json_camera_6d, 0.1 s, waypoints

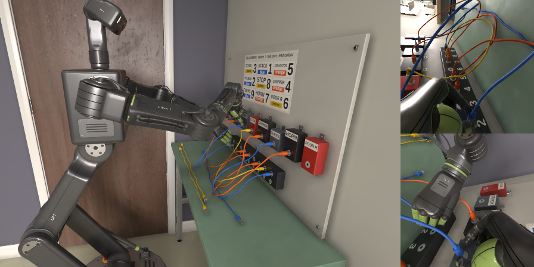R 197 -54 1104, 51 77 39, -26 -29 92, 11, tips 15 28 124, 16 65 125, 6 43 74, -10 41 66, -20 39 60. L 153 57 1185, 66 65 37, -23 -28 93, 1, tips 15 -35 125, 16 -59 126, 7 -44 66, -10 -42 59, -22 -41 53. Base. Camera 497, 2 -96 -29
{"right": {"position": [0.197, -0.054, 1.104], "rotation": [-0.819, 0.571, -0.058, -0.264, -0.286, 0.921], "gripper": 0.011, "thumb": [0.015, 0.028, 0.124], "index": [0.016, 0.065, 0.125], "middle": [0.006, 0.043, 0.074], "ring": [-0.010, 0.041, 0.066], "little": [-0.020, 0.039, 0.060]}, "left": {"position": [0.153, 0.057, 1.185], "rotation": [-0.711, 0.703, 0.036, -0.233, -0.284, 0.930], "gripper": 0.001, "thumb": [0.015, -0.035, 0.125], "index": [0.016, -0.059, 0.126], "middle": [0.007, -0.044, 0.066], "ring": [-0.010, -0.042, 0.059], "little": [-0.022, -0.041, 0.053]}, "base": [0.000, 0.000, 0.000]}

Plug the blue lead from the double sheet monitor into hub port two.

{"right": {"position": [0.198, -0.051, 1.104], "rotation": [-0.824, 0.563, -0.059, -0.260, -0.284, 0.923], "gripper": 0.011, "thumb": [0.015, 0.028, 0.124], "index": [0.015, 0.065, 0.125], "middle": [0.006, 0.043, 0.074], "ring": [-0.010, 0.041, 0.066], "little": [-0.020, 0.038, 0.060]}, "left": {"position": [0.163, 0.055, 1.185], "rotation": [-0.705, 0.708, 0.041, -0.233, -0.286, 0.930], "gripper": 0.000, "thumb": [0.015, -0.043, 0.123], "index": [0.017, -0.051, 0.124], "middle": [0.007, -0.044, 0.065], "ring": [-0.010, -0.042, 0.058], "little": [-0.021, -0.041, 0.052]}, "base": [0.000, 0.000, 0.000]}
